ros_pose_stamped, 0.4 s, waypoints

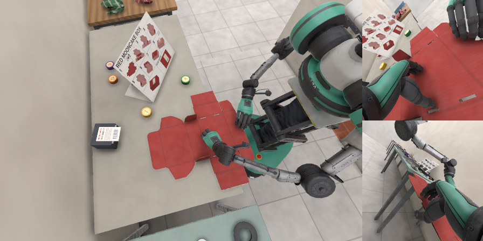R 334 5 787, 25 49 -83, 39 74 55, 44, tips 15 17 124, 21 76 125, 4 77 125, -12 77 122, -28 79 109. L 531 72 796, 1 -2 -100, -10 99 -3, 94, tips 16 8 123, 21 -100 125, 4 -100 125, -12 -100 122, -27 -97 106. Base. Camera 717 282 1639, -6 -40 -91, -98 22 -3
right_pose: {position: {x: 0.3339, y: 0.0050, z: 0.7873}, orientation: {x: 0.229, y: 0.930, z: 0.280, w: 0.068}}
right_gripper: {position: 0.0443}
right_thumb: {thumb_x: 0.0150, thumb_y: 0.0173, thumb_z: 0.1242}
right_index: {index_x: 0.0208, index_y: 0.0764, index_z: 0.1251}
right_middle: {middle_x: 0.0043, middle_y: 0.0769, middle_z: 0.1251}
right_ring: {ring_x: -0.0124, ring_y: 0.0771, ring_z: 0.1219}
right_little: {little_x: -0.0276, little_y: 0.0792, little_z: 0.1091}
left_pose: {position: {x: 0.5308, y: 0.0715, z: 0.7956}, orientation: {x: -0.049, y: 0.999, z: -0.012, w: 0.007}}
left_gripper: {position: 0.0936}
left_thumb: {thumb_x: 0.0158, thumb_y: 0.0085, thumb_z: 0.1234}
left_index: {index_x: 0.0210, index_y: -0.1003, index_z: 0.1255}
left_middle: {middle_x: 0.0044, middle_y: -0.0999, middle_z: 0.1250}
left_ring: {ring_x: -0.0124, ring_y: -0.1004, ring_z: 0.1218}
left_little: {little_x: -0.0271, little_y: -0.0971, little_z: 0.1060}
base: {forward: 0.0000, left: 0.0000, turn_left: 0.000}

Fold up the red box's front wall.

right_pose: {position: {x: 0.3641, y: 0.0022, z: 0.8108}, orientation: {x: 0.218, y: 0.932, z: 0.284, w: 0.061}}
right_gripper: {position: 0.0313}
right_thumb: {thumb_x: 0.0150, thumb_y: 0.0223, thumb_z: 0.1237}
right_index: {index_x: 0.0207, index_y: 0.0743, index_z: 0.1251}
right_middle: {middle_x: 0.0043, middle_y: 0.0767, middle_z: 0.1252}
right_ring: {ring_x: -0.0124, ring_y: 0.0751, ring_z: 0.1219}
right_little: {little_x: -0.0276, little_y: 0.0772, little_z: 0.1091}
left_pose: {position: {x: 0.5300, y: 0.0738, z: 0.7779}, orientation: {x: -0.049, y: 0.999, z: -0.010, w: 0.000}}
left_gripper: {position: 0.0785}
left_thumb: {thumb_x: 0.0117, thumb_y: 0.0004, thumb_z: 0.1253}
left_index: {index_x: 0.0210, index_y: -0.1000, index_z: 0.1257}
left_middle: {middle_x: 0.0024, middle_y: -0.1038, middle_z: 0.1260}
left_ring: {ring_x: -0.0124, ring_y: -0.1000, ring_z: 0.1218}
left_little: {little_x: -0.0279, little_y: -0.0998, little_z: 0.1045}
base: {forward: 0.0000, left: -0.0001, turn_left: 0.000}
